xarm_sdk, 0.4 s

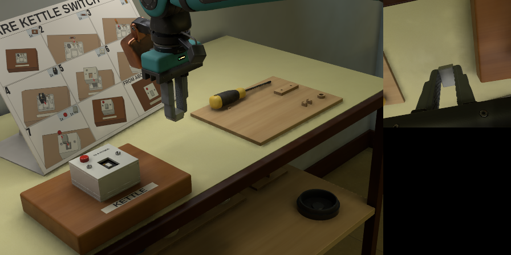R 659 -28 113, 0 0 -100, -1 100 0, 21. Camera -66 643 577, 64 -62 -46, -72 -70 -5
arm.set_servo_cartesian([658.6, -28.3, 113.1, -179.7, 0.1, -179.7])
arm.set_gripper_position(160)

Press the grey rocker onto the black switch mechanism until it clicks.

arm.set_servo_cartesian([639.9, 90.8, 130.4, -179.8, 0.0, -180.9])
arm.set_gripper_position(1)
